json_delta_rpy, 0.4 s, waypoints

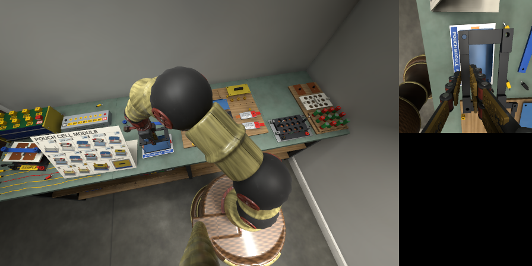R 413 415 146, 0 -1 -100, 99 12 0, 17. Camera 38 192 942, 45 -5 -89, -9 -100 1

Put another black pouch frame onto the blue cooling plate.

{"arm": {"position": {"x": -4.5, "y": 9.4, "z": -25.8}, "rotation": {"roll": 0.5, "pitch": 0.2, "yaw": 0.0}, "grip": 0.07}}
